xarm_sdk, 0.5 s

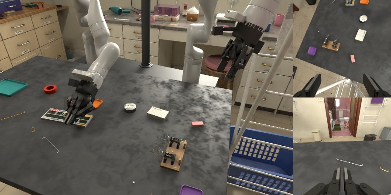R 681 60 61, 89 3 -46, 3 -100 0, 6. L 454 515 242, 30 -26 -92, -91 -37 -19, 85. Camera 1084 545 536, -75 -35 -56, -43 90 1
right.set_servo_cartesian([681.4, 59.6, 60.7, 179.9, -62.8, 1.9])
right.set_gripper_position(62)
left.set_servo_cartesian([454.3, 515.1, 241.9, -168.3, -20.5, -72.0])
left.set_gripper_position(850)

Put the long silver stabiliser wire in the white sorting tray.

right.set_servo_cartesian([744.8, 99.6, 53.3, 180.1, -64.7, -10.8])
right.set_gripper_position(81)
left.set_servo_cartesian([454.3, 515.3, 241.8, -168.3, -20.6, -72.0])
